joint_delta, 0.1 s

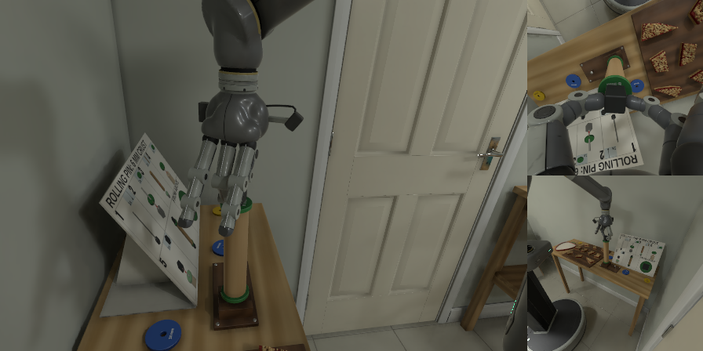R joints -40 24 -19 97 -11 71 -123, 559 229 281, 0 0 -100, -52 85 0, 26, tips 0 -25 159, 30 125 157, 0 24 161, -30 124 157. Torso joints 856. Camera 192 526 526, 65 -64 -41, -69 -73 5

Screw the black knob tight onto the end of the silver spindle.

R500501499500501500504486t500502496i500497504m500489493r500496504
